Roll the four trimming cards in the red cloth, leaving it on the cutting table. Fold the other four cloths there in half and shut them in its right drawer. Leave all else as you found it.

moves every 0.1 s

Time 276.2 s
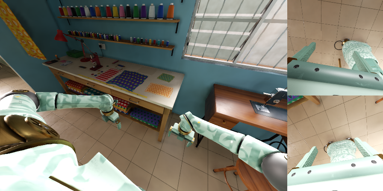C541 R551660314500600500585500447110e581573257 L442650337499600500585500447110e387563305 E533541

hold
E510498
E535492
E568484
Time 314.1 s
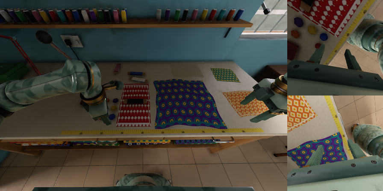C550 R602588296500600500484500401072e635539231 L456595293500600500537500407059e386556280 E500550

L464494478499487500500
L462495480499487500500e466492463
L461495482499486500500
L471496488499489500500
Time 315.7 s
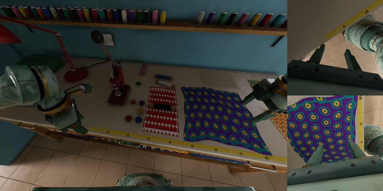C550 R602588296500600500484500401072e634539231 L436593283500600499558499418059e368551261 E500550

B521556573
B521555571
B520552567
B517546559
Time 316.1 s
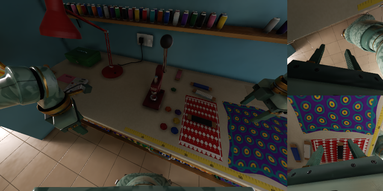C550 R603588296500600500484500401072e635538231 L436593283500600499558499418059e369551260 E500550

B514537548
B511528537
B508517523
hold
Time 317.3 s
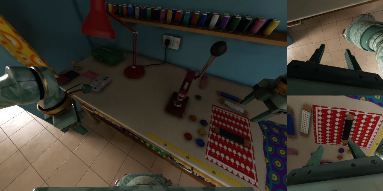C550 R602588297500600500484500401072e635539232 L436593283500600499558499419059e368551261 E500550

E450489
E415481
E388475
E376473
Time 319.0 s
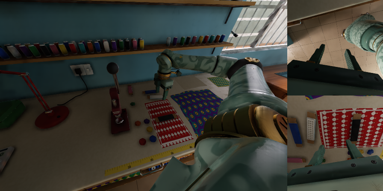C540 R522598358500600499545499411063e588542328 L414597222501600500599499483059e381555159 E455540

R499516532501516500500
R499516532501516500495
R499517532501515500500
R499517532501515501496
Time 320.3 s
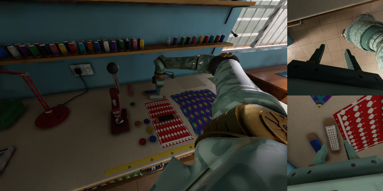C540 R521611383500600500505500400050e574540336 L414597222501600500599499483059e381555159 E455540

R500522504499503500500
R500526504499503500500
R500523504500503500500
R501514502
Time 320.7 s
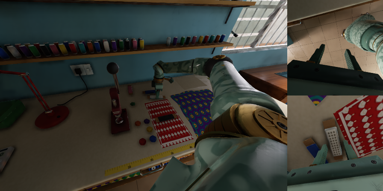C540 R520621385500600499500499400047e570543338 L414597222501600500599499483059e381555159 E455540

hold
hold
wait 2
R500500500
R500501500
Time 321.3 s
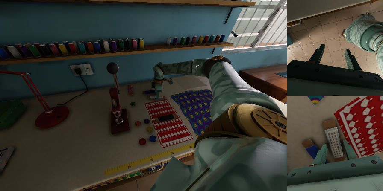C540 R520623385500600499500499400047e570543338 L414597222501600500599499483059e381555159 E455540

R500503500
R500504500
R500503499
R500503500501499500500
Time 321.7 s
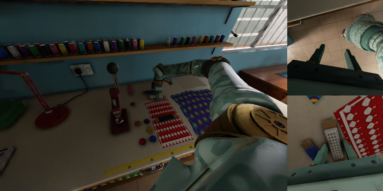C540 R520624385500600500500500400047e569544338 L414597222501600500599499483059e381555159 E455540

R500503500
hold
hold
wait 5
R501499499500500500495
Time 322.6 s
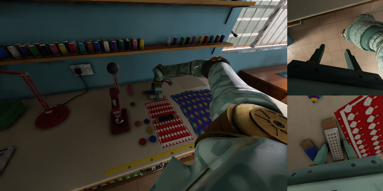C540 R520625385500600500501500400047e569544339 L414597222501600500599499483059e381555159 E455540

hold
R500500500500500501495
R500500500
R500499500500500500495
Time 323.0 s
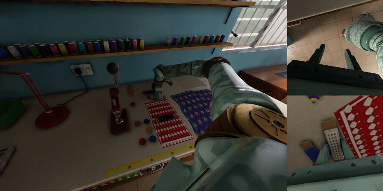C540 R520625385499600500501500400034e570544338 L414597222501600500599499483059e381555159 E455540

hold
R500499499500500500495
hold
hold
R500500500
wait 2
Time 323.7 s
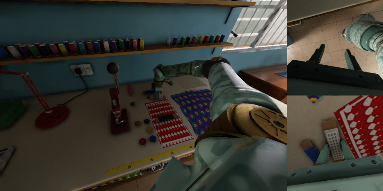C540 R520625385500600500501500400034e569544338 L414597222501600500599499483059e381555159 E455540

hold
R501489497e503493499
R502479494
R503475491
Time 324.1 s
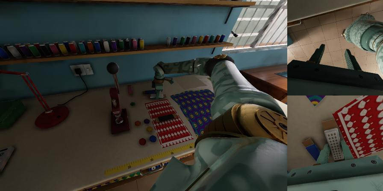C540 R521620384500600500501500400034e571542338 L414597222501600500599499483059e381555159 E455540

R503479488
R504486481500498500500
R506492473500495499500
R507496468500494499500
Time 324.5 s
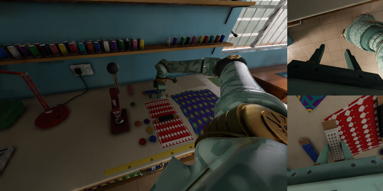C540 R522614376500600501504501400034e579541334 L414597222501600500599499483059e381555159 E455540

R507498465499494500500
R507498465499495500500
R508498464499495500500
R508499464499494500500
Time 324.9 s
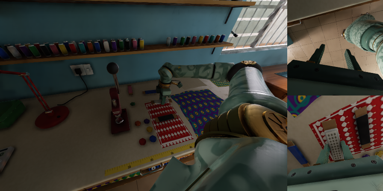C540 R526613361500600501513501401034e589544327 L414597222501600500599499483059e381555159 E455540

R507499465500494500500
R507499465500494500500
R507498465499494500500
R508498465499495499500
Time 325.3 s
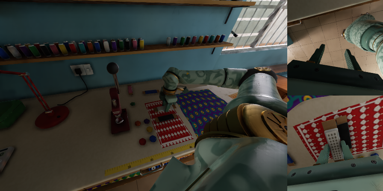C540 R529613344500600501523501403034e596547321 L414597222501600500599499483059e381555159 E455540

R507499467499495499500e513508485
R504499479
R501499493500499500500
hold
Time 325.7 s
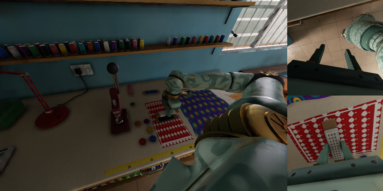C540 R531612337500600500526500404034e600549317 L414597222501600500599499483059e381555159 E455540

hold
R500507500
R501515500
R501518500499499501500
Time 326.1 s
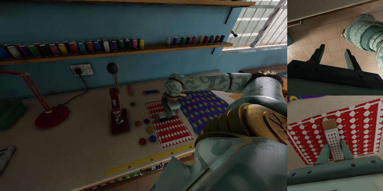C540 R531616337501600500526500403034e599549317 L414597222501600500599499483059e381555159 E455540

R500515500
R500509499
hold
hold
hold
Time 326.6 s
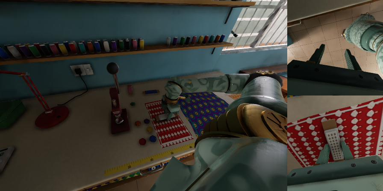C540 R531620337500600499527499404034e599549318 L414597222501600500599499483059e381555159 E455540

R500500500
R500501500
R500501500
R500502500
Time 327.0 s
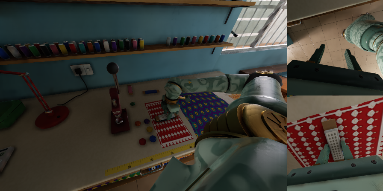C540 R531621337500600499527500404034e599549318 L414597222501600500599499483059e381555159 E455540

R500502500
R501502500
R501502500
R500502500
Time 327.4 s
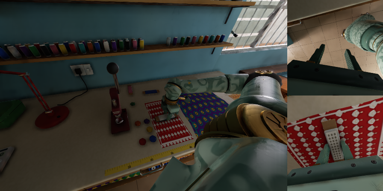C540 R531622337499600499527500404034e599549318 L414597222501600500599499483059e381555159 E455540

R500500500
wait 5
R500499499
hold
hold
hold
R500500500500500500512
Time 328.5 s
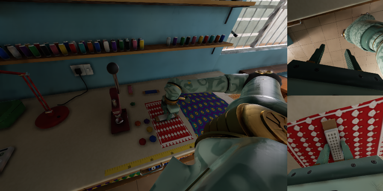C540 R531622337500600499527499404034e599549318 L414597222501600500599499483059e381555159 E455540

hold
hold
hold
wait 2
R501493500
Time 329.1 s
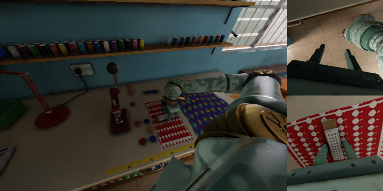C540 R531621337500600499527499404046e599549318 L414597222501600500599499483059e381555159 E455540

R501483500
R499477501500500500504
R498477505
R496482514
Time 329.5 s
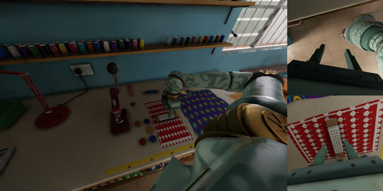C540 R530612339499600499527500404050e599549317 L414597222501600500599499483059e381555159 E455540

R492490525500501500500
R490496534501502500500
R489499538
R488500540500501500500
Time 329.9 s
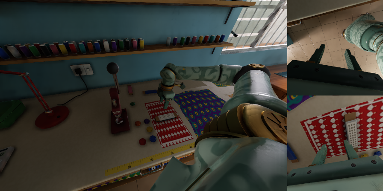C540 R526611354500600500525500403050e593545324 L414597222501600500599499483059e381555159 E455540

R488501540500502500500
R488501541501502500500
R489500541
R488500541501501500500e472491517
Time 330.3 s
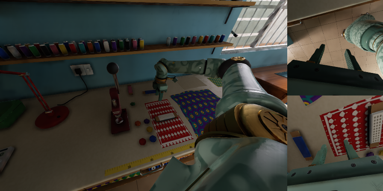C540 R521611369500600499523499403050e582542332 L414597222501600500599499483059e381555159 E455540

R488501540501502500500e470491516
R489501541e468494515
R489501540501502500500e466497514
R488500541
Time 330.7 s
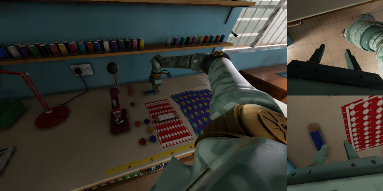C540 R515612389500600499520499402050e567539339 L414597222501600500599499483059e381555159 E455540

R489501541501501499500
R492501531501501500500
R496500514
hold
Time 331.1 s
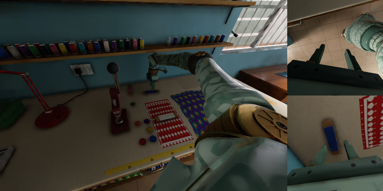C540 R512612400500600500519500402050e554540343 L414597222501600500599499483059e381555159 E455540

R501499500
hold
R500500500
hold
R500501500
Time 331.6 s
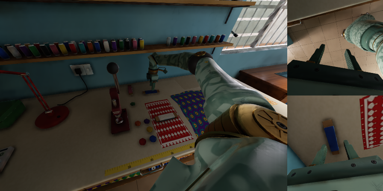C540 R512612400500600500519500402050e554540343 L414597222501600500599499483059e381555159 E455540

R500510502500501500500
R499520505500501500497
R499524507
R499523506
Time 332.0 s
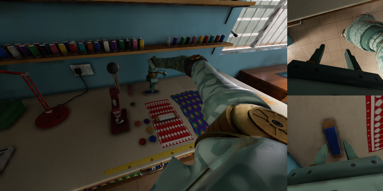C540 R512618401500600500518500402047e550544343 L414597222501600500599499483059e381555159 E455540

R500513503
R500503501500501500500
R500499500
hold
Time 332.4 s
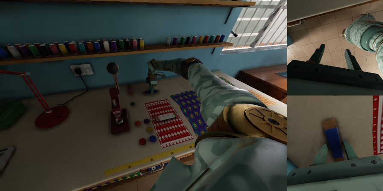C540 R511623403500600500517500401047e547547343 L414597222501600500599499483059e381555159 E455540

hold
R501501500
R501502500
R500503500500499500500
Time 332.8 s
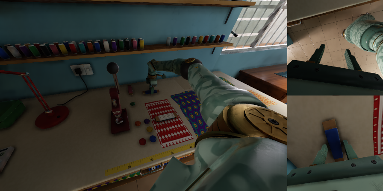C540 R511624403500600500517500401047e547547343 L414597222501600500599499483059e381555159 E455540

R500503500
R500503499
R500502499
R500501500501500500500
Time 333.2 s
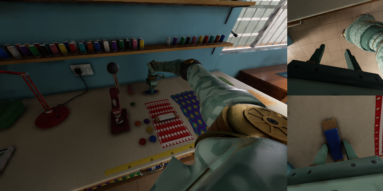C540 R511625402500600500518500402047e547548343 L414597222501600500599499483059e381555159 E455540

hold
hold
R501499500500500500495
hold
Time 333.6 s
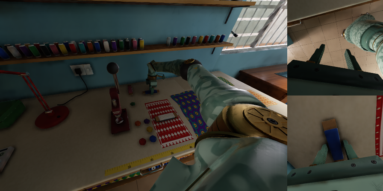C540 R511625403500600501518501402047e547548343 L414597222501600500599499483059e381555159 E455540

R500499499500500500495
hold
R500500500500500500495
hold
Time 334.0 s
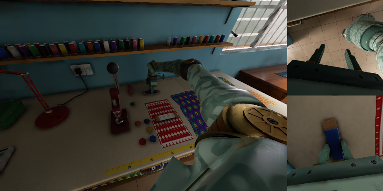C540 R511625403500600500518500402035e547548343 L414597222501600500599499483059e381555159 E455540

R500500500500500500495
hold
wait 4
R503491492
R505483484
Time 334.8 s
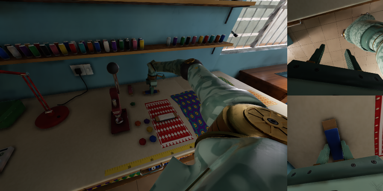C540 R511625402500600500518500402034e549547343 L414597222501600500599499483059e381555159 E455540

R507480477
R507483474499499500500
R509488470499498500500
R510491466499498500500
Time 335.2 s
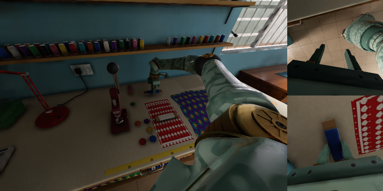C540 R515617391500600501520501402034e563541340 L414597222501600500599499483059e381555159 E455540

R511493464499498500500
R511493463499498500500
R512494462499498500500
R512495462499497500500
